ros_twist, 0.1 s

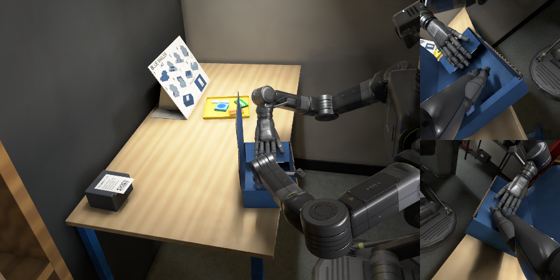R 457 -107 826, -12 -3 -99, -12 99 -1, 30, tips 56 104 74, 27 144 97, 4 154 102, -18 145 97, -40 123 85. L 437 127 800, 1 14 -99, -9 99 14, 32, tips 55 -104 74, 27 -144 96, 5 -157 97, -17 -145 97, -40 -123 86. Base. Camera 328 971 1649, 27 -78 -57, -96 -27 -9

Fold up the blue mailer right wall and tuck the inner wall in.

right_twist: {linear: {x: 0.017, y: -0.051, z: 0.016}, angular: {x: -0.64, y: -0.21, z: 0.04}}
right_gripper: {position: 0.030}
right_thumb: {thumb_x: 0.000, thumb_y: 0.000, thumb_z: 0.000}
right_index: {index_x: 0.000, index_y: 0.000, index_z: 0.000}
right_middle: {middle_x: 0.000, middle_y: 0.000, middle_z: 0.000}
right_ring: {ring_x: 0.000, ring_y: 0.000, ring_z: 0.000}
right_little: {little_x: 0.000, little_y: 0.000, little_z: 0.000}
left_twist: {linear: {x: 0.000, y: 0.000, z: 0.000}, angular: {x: 0.00, y: 0.00, z: 0.00}}
left_gripper: {position: 0.017}
left_thumb: {thumb_x: 0.000, thumb_y: 0.000, thumb_z: 0.000}
left_index: {index_x: 0.000, index_y: 0.000, index_z: 0.000}
left_middle: {middle_x: 0.000, middle_y: 0.000, middle_z: 0.000}
left_ring: {ring_x: 0.000, ring_y: 0.000, ring_z: 0.000}
left_little: {little_x: 0.000, little_y: 0.000, little_z: 0.000}
cmd_vel: {linear: {x: 0.000, y: 0.000}, angular: {z: 0.00}}
